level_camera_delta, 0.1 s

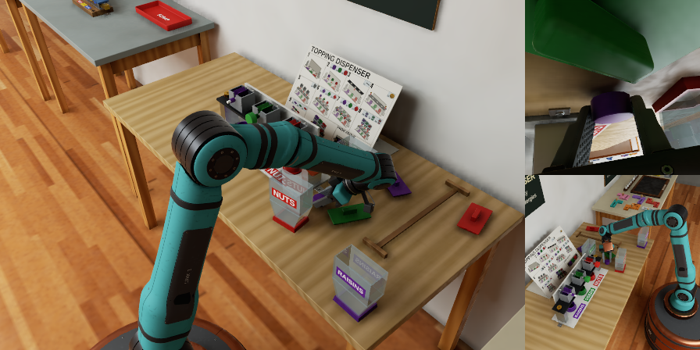R 140 975 1050, -64 71 30, -43 0 -90, 38. Base. Camera 1000, -2 64 77, 100 4 0

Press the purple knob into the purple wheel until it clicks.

R496459502504499497490 B500500500
